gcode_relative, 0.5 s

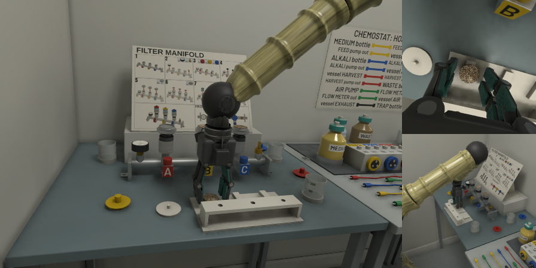R 667 -55 36, 0 0 -100, -32 -95 0, 54. Camera 215 298 362, 79 -54 -29, -54 -84 8

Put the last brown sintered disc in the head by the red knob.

G91 G1 X-0.1 Y-0.3 Z-0.4 A-0.2 B0.0 C0.5 S34.9
